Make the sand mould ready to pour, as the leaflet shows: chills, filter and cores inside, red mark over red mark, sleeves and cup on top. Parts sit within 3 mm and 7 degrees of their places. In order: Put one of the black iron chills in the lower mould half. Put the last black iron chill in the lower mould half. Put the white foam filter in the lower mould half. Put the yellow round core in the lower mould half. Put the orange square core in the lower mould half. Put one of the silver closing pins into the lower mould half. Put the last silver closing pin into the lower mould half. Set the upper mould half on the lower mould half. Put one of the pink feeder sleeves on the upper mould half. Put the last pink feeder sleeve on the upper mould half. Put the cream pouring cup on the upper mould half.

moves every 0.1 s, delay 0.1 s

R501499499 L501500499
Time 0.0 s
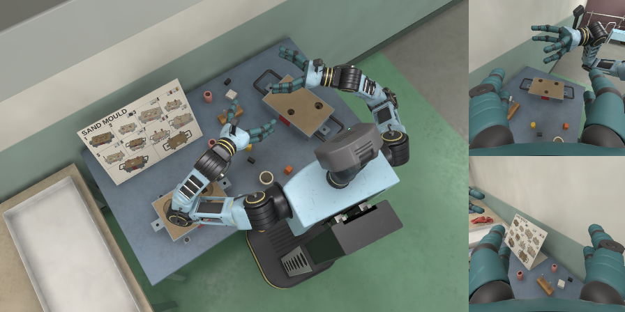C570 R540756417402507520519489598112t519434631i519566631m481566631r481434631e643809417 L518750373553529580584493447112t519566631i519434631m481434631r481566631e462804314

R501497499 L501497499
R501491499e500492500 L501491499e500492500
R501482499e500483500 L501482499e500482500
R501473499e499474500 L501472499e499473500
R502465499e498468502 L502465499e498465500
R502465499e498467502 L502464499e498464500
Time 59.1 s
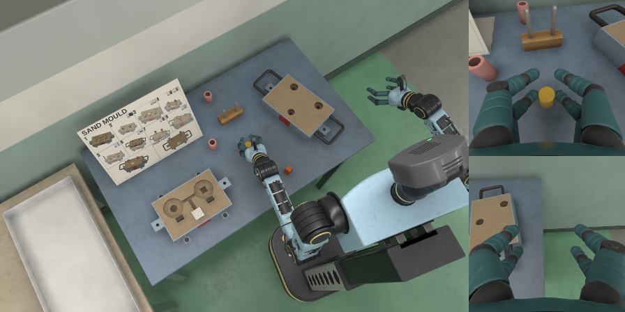C570 R646816437459561568586500551075t519454631i519546631m481546631r481454631e713804341 L518855396470558576593500537020t519518631i519482631m481480632r481520632e563820284

L456471460501489500500m500506498r500493498
L450478455500488500500m500507498e491496477
L447484452500488500500e488495476
L446487452500487500500r500492498e487494477
L446489451500487500500m500508497
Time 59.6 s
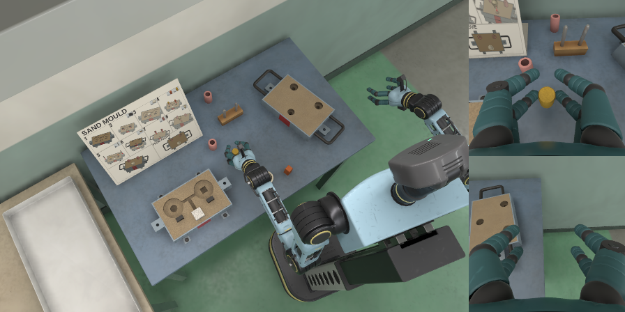C570 R646816437459561568586500551075t519454631i519546631m481546631r481454631e713804341 L502844382460558571587500549020t519518631i519482631m481480632r481520632e561819276

L446489451500487501500r500491497
L446489451500488501500
L446490451500488501500m500508497
L446490451500488501500m500509497r500491497
L446490451500487500500e484493485
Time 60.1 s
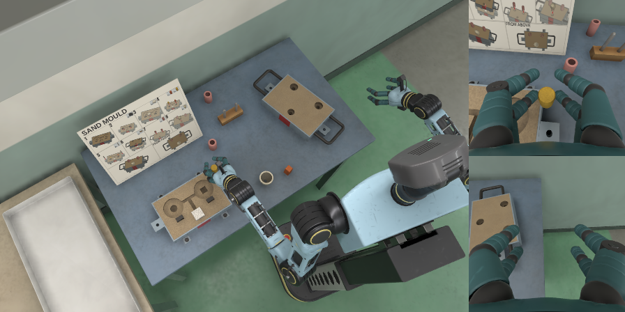C570 R646816437459561568586500551075t519454631i519546631m481546631r481454631e713804341 L481840363449558564578500563020t519518631i519482631m481480631r481520631e556816268

L446489451500487500500r500490497
L446489451500487500500m500510497
L446491451500487501500
L446494452500487501500
L449501454500488501500m500511497r500489497e483494494
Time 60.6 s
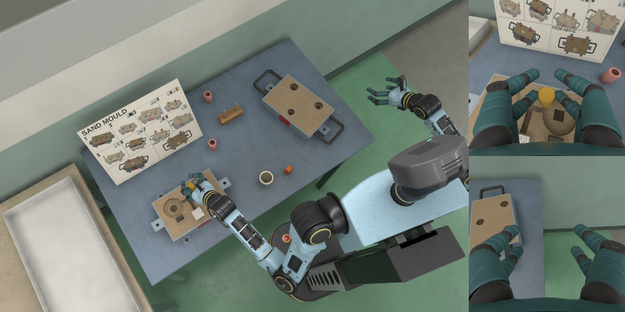C570 R646816437459561568586500551075t519454631i519546631m481546631r481454631e713804341 L460836344439558555567499574020t519518631i519482631m481480631r481519631e550813263

L454508458500489501500
L466519468500491500500r500489496
L479525479500493500500m500512497r500488496
L490522489
hold
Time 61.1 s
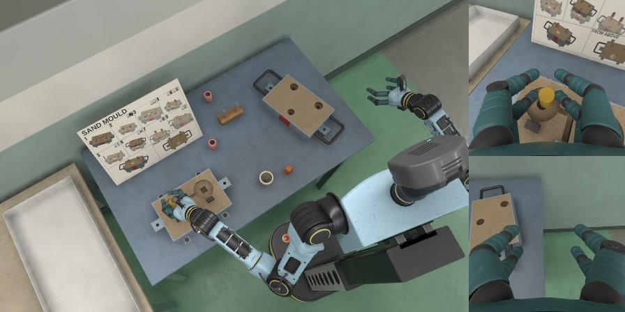C570 R646816436459561568586500551075t519454631i519546631m481546631r481454631e713804341 L444840329432557547556499583020t519518631i519482631m481480631r481519631e545812262

Lr500488496
Lm500513496
hold
Lr500487496
hold
Lm500514495
L501500500
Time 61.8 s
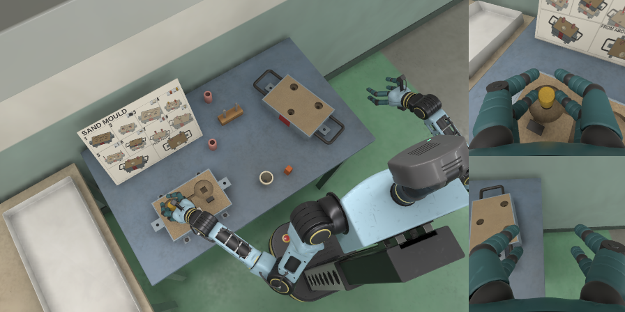C570 R646816437459561568586500551075t519454631i519546631m481546631r481454631e713804341 L443844328432557545555499584020t519518631i519482631m481481632r481519631e545813263

Lr500486495
Lm500514495
hold
Lm500515495
Lr500485495
hold
Lm500515494
L501500500r500484494
L501503500
